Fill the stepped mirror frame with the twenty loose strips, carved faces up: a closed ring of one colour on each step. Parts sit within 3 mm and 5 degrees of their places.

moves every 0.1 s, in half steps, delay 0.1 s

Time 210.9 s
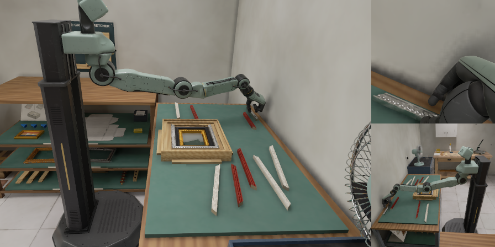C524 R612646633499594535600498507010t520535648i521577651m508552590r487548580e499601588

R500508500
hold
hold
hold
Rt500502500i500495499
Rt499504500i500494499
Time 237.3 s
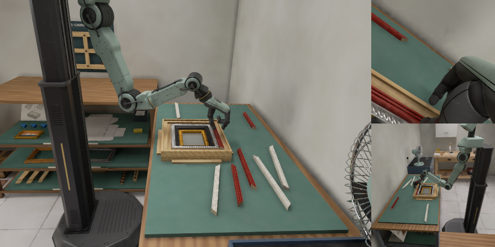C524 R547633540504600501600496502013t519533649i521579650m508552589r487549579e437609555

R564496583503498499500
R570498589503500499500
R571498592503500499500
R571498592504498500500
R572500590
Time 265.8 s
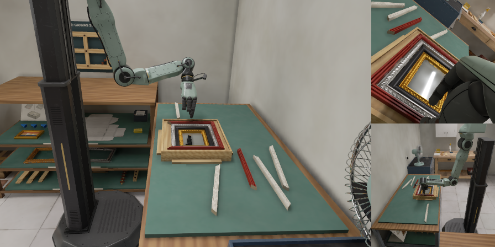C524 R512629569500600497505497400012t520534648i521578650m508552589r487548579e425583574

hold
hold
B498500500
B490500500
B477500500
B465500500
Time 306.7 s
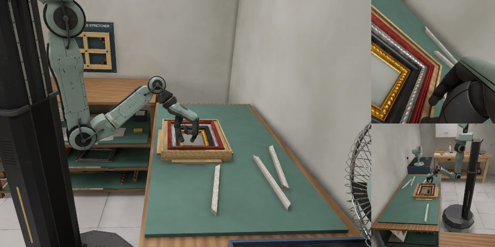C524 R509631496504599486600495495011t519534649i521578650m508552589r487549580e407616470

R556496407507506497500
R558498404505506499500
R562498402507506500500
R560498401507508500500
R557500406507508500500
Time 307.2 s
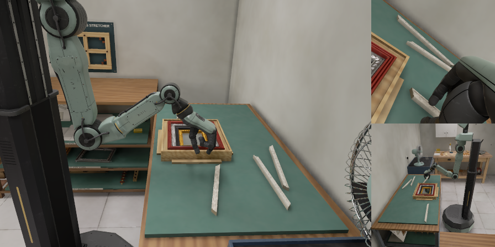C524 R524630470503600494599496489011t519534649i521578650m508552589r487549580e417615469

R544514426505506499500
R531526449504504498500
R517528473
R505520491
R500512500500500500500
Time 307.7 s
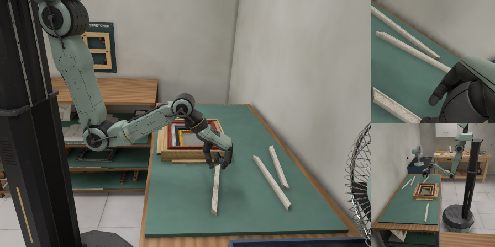C524 R535635452503600499599497485011t519534649i521578650m508552589r487549580e425614466

hold
hold
hold
R498512492
R497526482
R496534472
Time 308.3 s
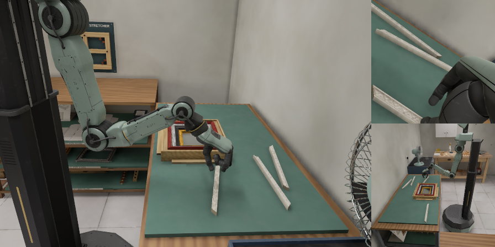C524 R535637451503600499599497485011t519534649i521578650m508552589r487549580e425614466

R496534467
R498532473
R499530483
R500524493
R498514499
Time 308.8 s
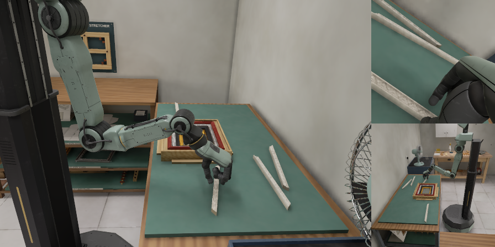C524 R534646444503600500599497485011t519534649i521578650m508552589r487549580e422614465

R499506502
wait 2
R500500500
Rt500501500
Rt500505500i500496500
hold
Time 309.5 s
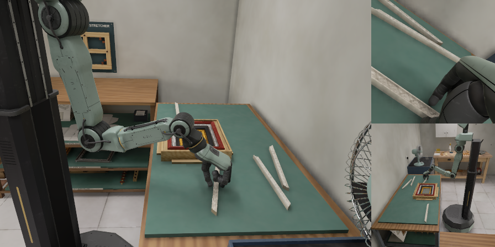C524 R534648444503600499599497485011t519535649i521577650m508552589r487549580e421614465

Rt500504500i500496500
Rt500504500i500496500
Rt500499500i500498500
Rt501506498i501495498m500500499r500500499
Rt501512496i502488496m500500496r500500496
Rt502518494i503484494
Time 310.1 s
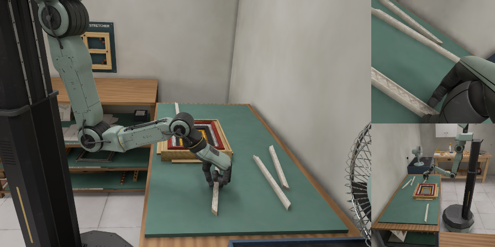C524 R534648444503600499599497485004t520539648i521572650m508552589r487549579e422614465

Rm500500496r500500496
Rm500500496r500500497
Rm500500496r500500497
Rm500500496r500500497
R500498500m500500496r500501497
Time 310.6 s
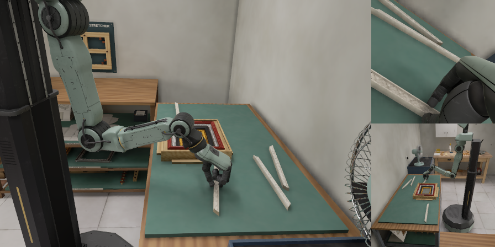C524 R534648444503600499599497485002t520541648i522572649m508553582r487549573e421614465

R500490500
R500478500m500500497r500501497
R500454500m500501497r500501497
R500436504500498500500
R497432524500490500500
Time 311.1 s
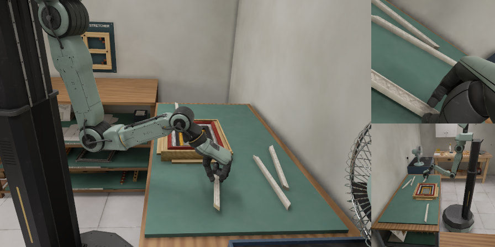C524 R534639445504600499599496485003t520541648i522572649m508554577r487550568e424614464

R493442547500482500500m500501499r500501499
R489466577500472500500
R485486603500460500500
R481496617499456502500
R479500620502454501500
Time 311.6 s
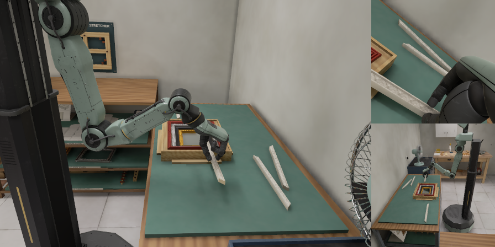C524 R531630464504600499599496511003t520541648i522572649m508555576r487551567e424614466

R481502621502452501500
R481502621502452501500
R480500623502454501500
R480500623502454501500
R481500624502452501500
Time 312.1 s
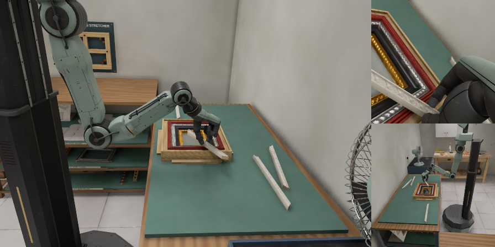C524 R525630498503600500585497552003t520541648i522572649m508555576r487551567e424614470

R481502621503452502500
R481502621504452500500
R481500621503454499500
R482500622502454501500
R481500624502452501500
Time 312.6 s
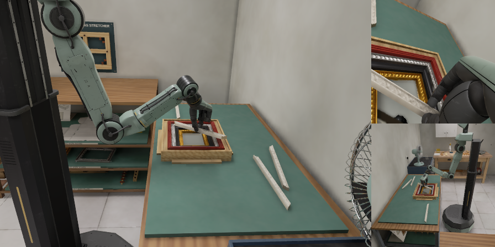C524 R520630531502600502554497584003t520541648i522572649m508555576r487551567e432612477

R480500623502452501500
R481500621502454501500
R482500620504456500500
R481500612504458500500
R485500587503466499500t503516495
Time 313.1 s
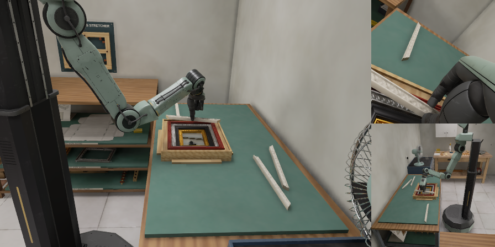C524 R514630564501600503513497599003t520541648i522572649m508555576r487551567e444606490

R492500560502476501500
R495500532502488501500
R498498511
hold
hold
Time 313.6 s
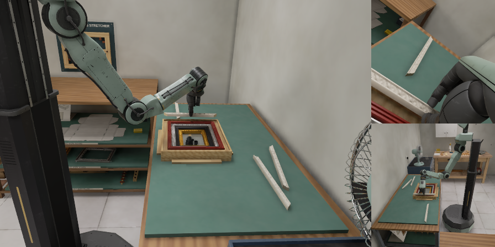C524 R512630576500600503498497600003t520541648i522572649m508555576r487551567e450601498

hold
R504508498510498499500
R503516495519498500500
R501520494516500500500
R501518498509500501500
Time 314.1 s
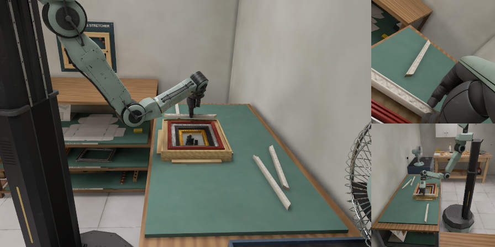C524 R513633575500599512497488599003t520541648i522572649m508555576r487551567e449602496

R500516500
R500512500
R499508497
R500504496501500498500
R501504494
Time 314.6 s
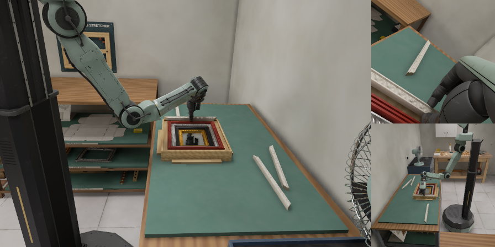C524 R513636575500599514497486599003t520541648i522572649m508555576r487551567e447603494

R500504493
R500502493
R500502493
R500502496495500501500
R499502497488500500500
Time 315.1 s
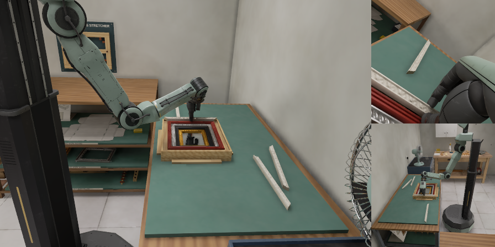C524 R513636573500599514497486599003t520541648i522572649m508555576r487551567e447604493

R499502502488500500500
R498500503489500498500
R499500502491500499500
R502500501494500499500
R505500503
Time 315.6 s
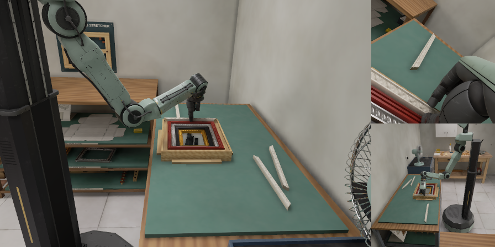C524 R513636573501600504497496600003t520541648i522572649m508555576r487551567e448603495

hold
hold
R499500502
hold
hold
hold
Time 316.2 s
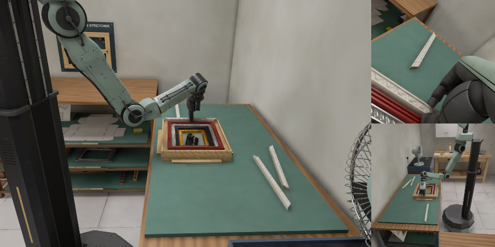C524 R513637574501600504497496600004t520541648i522572649m508555576r487551567e448602496

Rt502508498i501492498
Rt501500500i500499500
Rt500499500i500501500
hold
Rt500499500i500501500
Rt500499500
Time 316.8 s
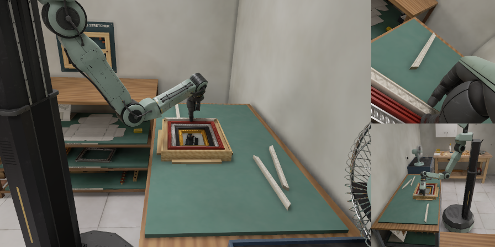C524 R513637574501600504497496600006t520539648i522574650m508555576r487551567e448602496

Rt500496500i499503500
Rt500495500i499503499
Ri500502500
Rt500497500
R500498500
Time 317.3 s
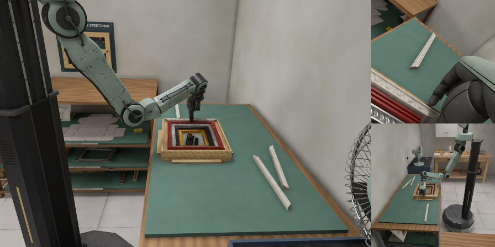C524 R513637574501600504497496600012t520534648i521577650m508555576r487551567e448602496

R500496500
R500492500m500499503r500499502
R500486500i499501500m500498508r500499506
R500484500i499502500m500498509r500497508
R500486500m500500505r500498508
R500490500t499499501m500501504r500499506
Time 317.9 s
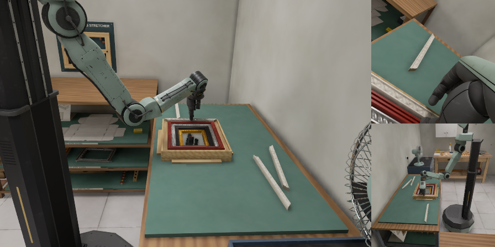C524 R513634574502600504497496600012t520534648i521578650m508552583r487550573e449602497

Rm500500503r500500504
Rm500500503
Ri499500500m500500503
hold
R504500498
